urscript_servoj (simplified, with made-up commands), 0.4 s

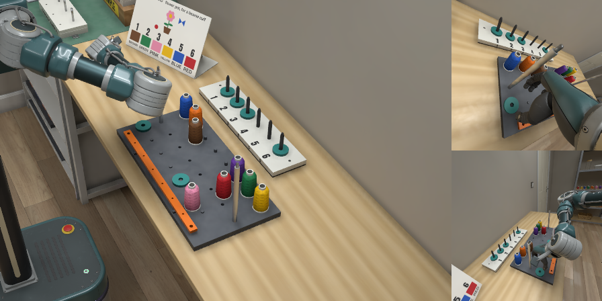R joints 72 41 -104 135 33 -106 128, 388 -106 908, -1 0 -100, 84 -55 -1, 59, tips 15 10 125, 24 83 125, 6 83 125, -10 40 66, -21 40 59. Torso joints 749. Base. Camera -128 -1621 2140, 35 66 -67, 89 -45 2
servoj([1.2505, 0.7211, -1.8195, 2.3483, 0.5792, -1.8415, 2.2423])
rq_move(99)
set_thumb([0.015, 0.010, 0.125])
set_index([0.024, 0.083, 0.125])
set_middle([0.006, 0.083, 0.125])
set_ring([-0.010, 0.040, 0.066])
set_little([-0.021, 0.040, 0.059])
set_torso([0.749])
set_base([0.000, 0.000, 0.0000])

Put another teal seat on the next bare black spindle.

servoj([1.1514, 0.6844, -1.9138, 2.2232, 0.4357, -1.7437, 2.2794])
set_middle([0.006, 0.084, 0.125])
set_torso([0.750])
